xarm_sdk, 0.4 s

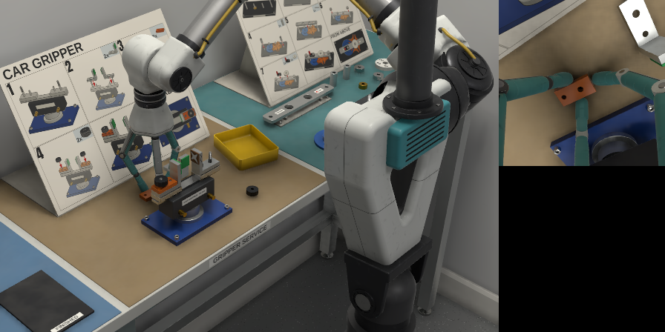R 511 84 11, 0 0 -100, -87 -50 0, 26, tips 0 -19 199, 17 11 199, -18 10 199. Camera -554 968 976, 56 -62 -55, -73 -69 2
arm.set_servo_cartesian([510.6, 84.5, 11.2, -180.0, 0.0, -60.0])
arm.set_gripper_position(128)
arm.move_thumb(0.0, -18.6, 199.1)
arm.move_index(16.6, 10.5, 198.9)
arm.move_middle(-17.7, 10.2, 198.9)

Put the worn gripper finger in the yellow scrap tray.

arm.set_servo_cartesian([510.5, 84.9, 70.2, -180.1, -0.1, -60.0])
arm.set_gripper_position(145)
arm.move_thumb(0.0, -21.0, 199.2)
arm.move_index(17.8, 11.1, 199.1)
arm.move_middle(-18.8, 10.5, 199.2)
